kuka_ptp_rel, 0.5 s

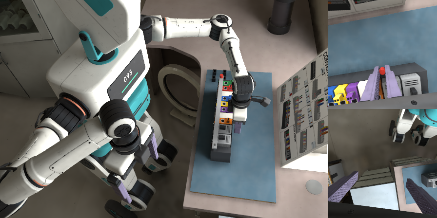R joints 139 57 -104 107 -56 108 -127, 360 -275 412, 0 0 -100, 0 100 0, 128. L joints 78 38 -86 95 80 -87 -107, 483 180 99, 1 0 -100, 29 -96 0, 15. Torso joints 306. Base. Camera 658 -513 1138, -38 50 -78, 87 48 -11

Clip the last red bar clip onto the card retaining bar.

L: PTP_REL {A1 6.43, A2 -8.01, A3 3.74, A4 4.21, A5 5.65, A6 -8.10, A7 12.59}
L: GRIP(0.0)
